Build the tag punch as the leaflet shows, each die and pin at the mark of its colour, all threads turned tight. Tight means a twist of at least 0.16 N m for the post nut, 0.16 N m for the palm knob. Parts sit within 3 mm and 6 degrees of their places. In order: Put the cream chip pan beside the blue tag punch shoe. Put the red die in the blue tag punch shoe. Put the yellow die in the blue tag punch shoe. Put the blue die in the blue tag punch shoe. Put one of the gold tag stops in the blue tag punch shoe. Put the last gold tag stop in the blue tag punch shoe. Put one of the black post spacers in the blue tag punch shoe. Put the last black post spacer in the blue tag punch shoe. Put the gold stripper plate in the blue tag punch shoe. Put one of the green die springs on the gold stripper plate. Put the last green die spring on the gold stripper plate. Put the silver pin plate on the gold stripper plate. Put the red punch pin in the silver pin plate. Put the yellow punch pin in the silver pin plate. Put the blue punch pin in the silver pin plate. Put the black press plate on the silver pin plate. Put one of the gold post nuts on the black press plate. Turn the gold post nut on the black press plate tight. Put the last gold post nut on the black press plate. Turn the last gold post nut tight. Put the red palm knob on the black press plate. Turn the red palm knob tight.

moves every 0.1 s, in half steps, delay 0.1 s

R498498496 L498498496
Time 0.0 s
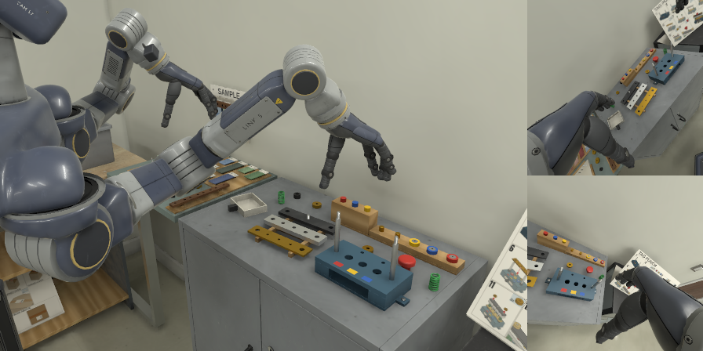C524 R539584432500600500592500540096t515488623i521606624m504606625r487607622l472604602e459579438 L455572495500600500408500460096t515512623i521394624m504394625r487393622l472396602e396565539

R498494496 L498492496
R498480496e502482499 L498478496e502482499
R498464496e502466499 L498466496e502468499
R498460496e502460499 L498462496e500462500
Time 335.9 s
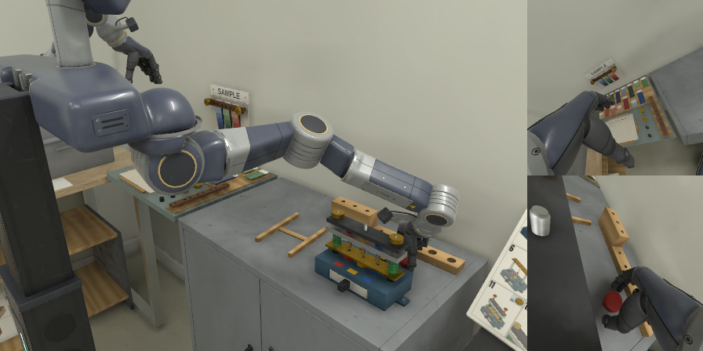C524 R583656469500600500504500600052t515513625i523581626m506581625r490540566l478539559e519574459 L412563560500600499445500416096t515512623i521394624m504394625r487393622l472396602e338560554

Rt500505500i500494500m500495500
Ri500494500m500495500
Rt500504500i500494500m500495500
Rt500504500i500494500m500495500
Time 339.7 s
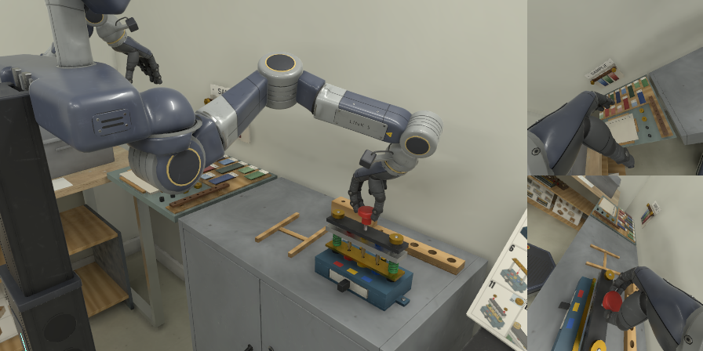C524 R554617460500600500454500589034t515522624i524570625m506572625r490543556l478542551e506545470 L412563560500600499445500416096t515512623i521394624m504394625r487393622l472396602e338560554

R498510496
R499508498
R499508498
R499508498
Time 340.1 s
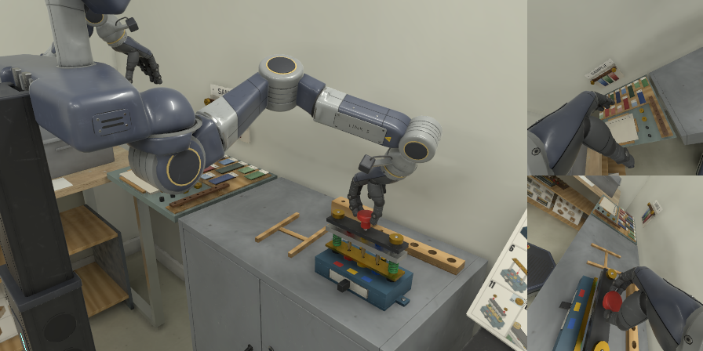C524 R554619460500600500454500589034t515522624i524570625m506572625r490543556l478542551e506547471 L412563560500600499445500416096t515512623i521394624m504394625r487393622l472396602e338560554

R498506496
hold
hold
R501502497
hold
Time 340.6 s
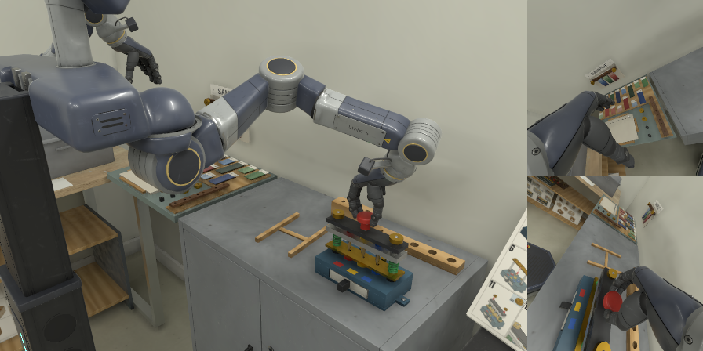C524 R554620460500600500454500589034t515522624i524570625m506572625r490543556l478542551e507547471 L412563560500600499445500416096t515512623i521394624m504394625r487393622l472396602e338560554

hold
hold
R499502498500502500500
R499502498500524500500
R501502497500556500500e482480509
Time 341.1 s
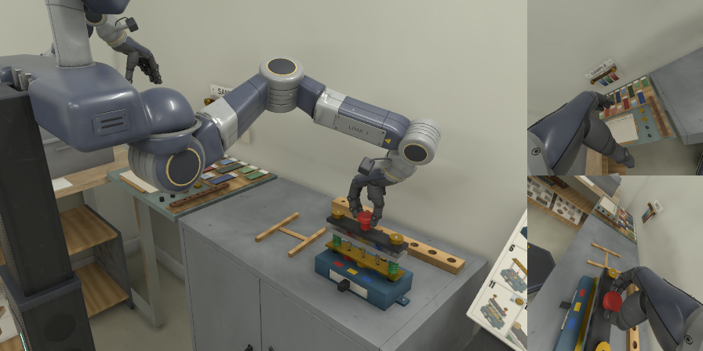C524 R554620460500600500454500589034t515522624i524570625m506571625r490543556l478542551e507548471 L412563560500600499445500416096t515512623i521394624m504394625r487393622l472396602e338560554

R498502496500576500500
R498502496500580500500t501516497i499492499m500492498e463476520
R500502496500556500500t501507499i499496499m500496499
R500502496500524500500t500499500i500501500m500501500
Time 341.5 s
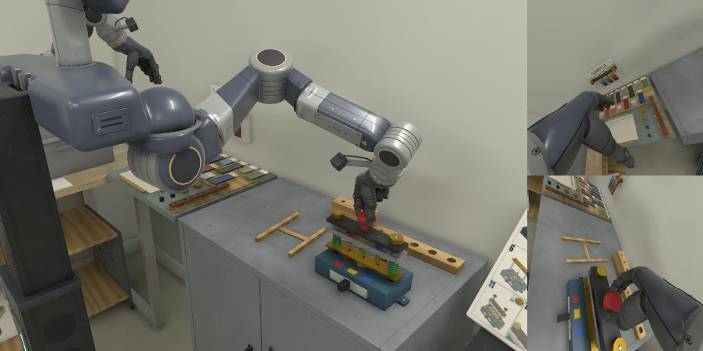C524 R554620460500600500503500600034t514522624i524570625m506572625r490543556l478542551e501543474 L412564560500600499445500416096t515512623i521394624m504394625r487393622l472396602e338560554

Rt501498500i500502500m500502500
Rt501497500i500503500m500503500
Rt501496500i500504500m500503500
Rt500492500i500510500m500508500r500499502l500499501
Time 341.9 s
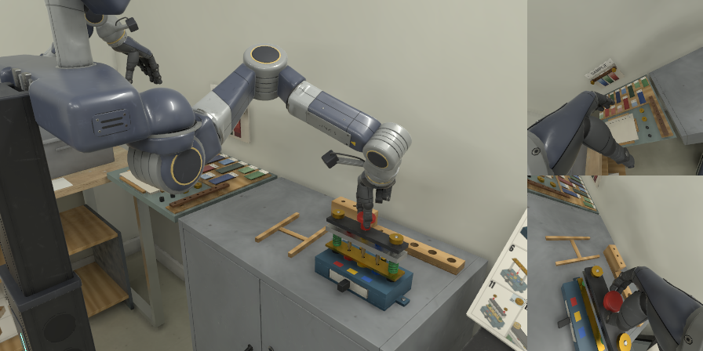C524 R554620460500600500513500599039t514520624i524572625m506574625r490543556l478542551e499542475 L412563560500600499445499416096t515512623i521394624m504394625r487393622l472396602e338560554

Ri500510500r500498506l500498505
Ri500506500m500504500r500498504l500499504
Rt501498500i500501500r500497504l500499503
Rt501500500r500498504l501498503
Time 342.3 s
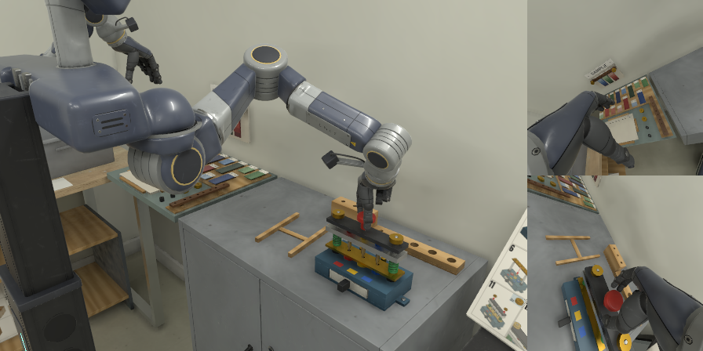C524 R554621460500600500513500599055t514513624i524582625m507582625r490541560l478540555e499542475 L412563560500600499445500416096t515512623i521394624m504394625r487393622l472396602e338560554

Rl501498503
hold
Rr500500502
Rl500501501
Rr500501501
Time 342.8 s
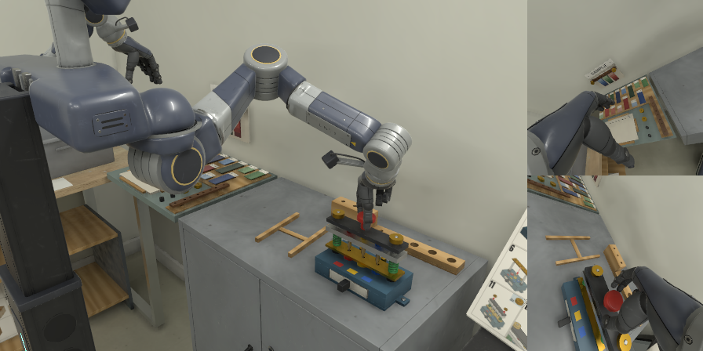C524 R554620460500600500513500599054t515512624i524582626m507581625r490539564l479538558e499542475 L412563560500600499445500416096t515512623i521394624m504394625r487393622l472396602e338560554

R503498510r500501501l500501501
R504496525
R495496525
R483498516
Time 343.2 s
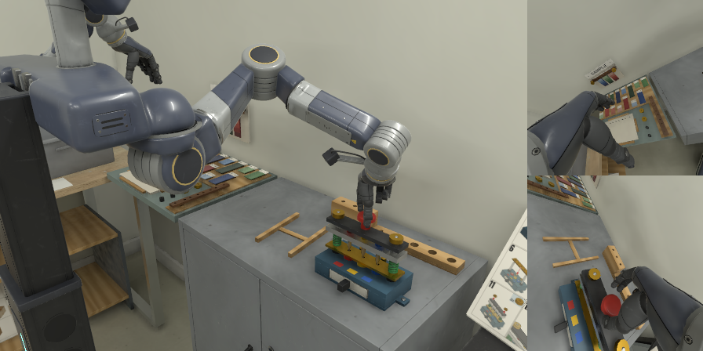C524 R555620463500600500513500599056t515510624i524582626m507581625r490540566l478539559e498542476 L412563560500600499445500416096t515512623i521394624m504394625r487393622l472396602e338560554

R479500516
R482500521t501505500
R491500525t501507500e486494507
R499500528t501508500
